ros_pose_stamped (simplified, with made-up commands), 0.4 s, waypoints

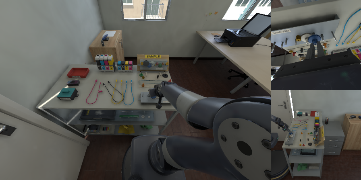R 411 22 88, 54 8 -84, -15 99 0, 11. Base. Head 0 50. Camera 17 153 594, 64 0 -77, 0 -100 0
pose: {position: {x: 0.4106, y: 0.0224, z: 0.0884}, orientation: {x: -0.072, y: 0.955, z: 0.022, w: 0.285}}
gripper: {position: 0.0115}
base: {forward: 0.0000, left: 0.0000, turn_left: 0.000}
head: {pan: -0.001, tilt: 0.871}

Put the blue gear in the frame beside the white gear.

pose: {position: {x: 0.4109, y: 0.0226, z: 0.0786}, orientation: {x: -0.071, y: 0.955, z: 0.021, w: 0.286}}
gripper: {position: 0.0002}
base: {forward: 0.0005, left: 0.0004, turn_left: 0.000}
head: {pan: 0.011, tilt: 0.872}
